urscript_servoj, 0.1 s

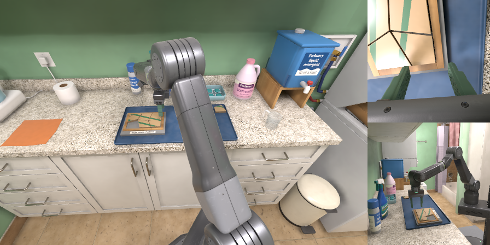R joints -61 50 56 1 75 -61, 414 520 935, -4 -1 -100, 85 53 -4, 58. Torso joints 418. Camera -99 49 1466, 62 41 -67, 55 -84 0
servoj([-1.0665, 0.8800, 0.9764, 0.0256, 1.3131, -1.0727])
rq_move(120)
set_torso([0.418])

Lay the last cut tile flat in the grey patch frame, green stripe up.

servoj([-0.9903, 0.8650, 1.0051, 0.0220, 1.3031, -1.1918])
